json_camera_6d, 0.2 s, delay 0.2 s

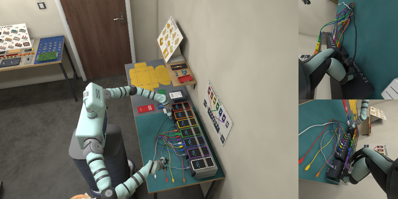R 126 454 1481, 59 61 53, 19 -74 65, 11, tips 15 23 91, 14 56 92, 6 37 63. L 212 164 1988, 48 52 71, -14 -75 65, 1, tips 18 -28 91, 16 -45 92, 6 -38 53. Base. Camera 1635, -3 -67 -75
{"right": {"position": [0.126, 0.454, 1.481], "rotation": [-0.784, 0.283, 0.552, 0.189, -0.739, 0.647], "gripper": 0.011, "thumb": [0.015, 0.023, 0.091], "index": [0.014, 0.056, 0.092], "middle": [0.006, 0.037, 0.063]}, "left": {"position": [0.212, 0.164, 1.988], "rotation": [-0.867, 0.408, 0.287, -0.139, -0.750, 0.646], "gripper": 0.001, "thumb": [0.018, -0.028, 0.091], "index": [0.016, -0.045, 0.092], "middle": [0.006, -0.038, 0.053]}, "base": [0.000, 0.000, 0.000]}

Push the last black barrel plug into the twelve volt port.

{"right": {"position": [0.126, 0.454, 1.481], "rotation": [-0.785, 0.283, 0.552, 0.189, -0.739, 0.647], "gripper": 0.010, "thumb": [0.014, 0.023, 0.091], "index": [0.014, 0.055, 0.091], "middle": [0.006, 0.037, 0.063]}, "left": {"position": [0.209, 0.164, 1.989], "rotation": [-0.866, 0.410, 0.286, -0.141, -0.750, 0.646], "gripper": 0.000, "thumb": [0.016, -0.033, 0.088], "index": [0.017, -0.040, 0.089], "middle": [0.006, -0.038, 0.053]}, "base": [0.000, 0.000, 0.000]}
